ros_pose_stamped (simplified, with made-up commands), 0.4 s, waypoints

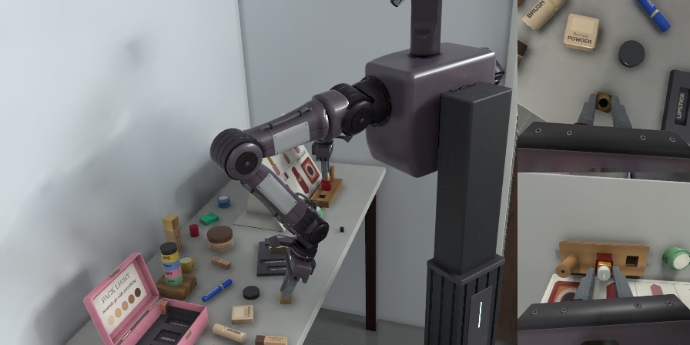R 594 -76 91, 0 0 -100, -70 71 0, 29. L 159 385 30, 17 37 -92, 90 -43 0, 24. Base. Camera -933 1017 971, 80 -43 -42, -50 -86 -9
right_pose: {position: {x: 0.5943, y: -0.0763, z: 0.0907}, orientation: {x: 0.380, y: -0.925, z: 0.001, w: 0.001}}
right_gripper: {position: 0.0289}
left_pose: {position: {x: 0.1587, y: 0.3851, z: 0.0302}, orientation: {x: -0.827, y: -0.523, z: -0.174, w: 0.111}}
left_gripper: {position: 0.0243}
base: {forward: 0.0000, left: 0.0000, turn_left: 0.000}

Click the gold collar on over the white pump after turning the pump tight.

right_pose: {position: {x: 0.5940, y: -0.0770, z: 0.0906}, orientation: {x: 0.737, y: -0.676, z: 0.003, w: 0.001}}
left_pose: {position: {x: 0.1585, y: 0.3846, z: 0.0296}, orientation: {x: -0.828, y: -0.523, z: -0.172, w: 0.110}}
left_gripper: {position: 0.0000}
base: {forward: -0.0001, left: -0.0002, turn_left: 0.000}
